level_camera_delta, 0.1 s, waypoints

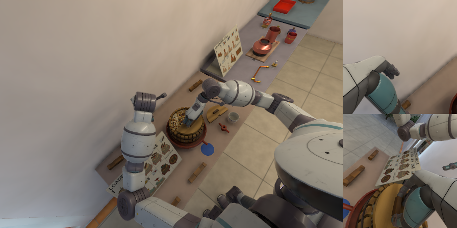R 75 866 485, -9 99 6, -77 -3 -64, 38, tips 22 27 153, 30 93 155, 6 76 152. L -203 743 493, 0 100 0, 64 0 -77, 119, tips 22 14 152, 30 -130 154, 6 -130 154. Base. Camera 1104, -5 85 53, 100 6 0

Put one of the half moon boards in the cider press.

R501512500501500499485t504526494i500474494m500500500 L500500500500500500500 B500500500
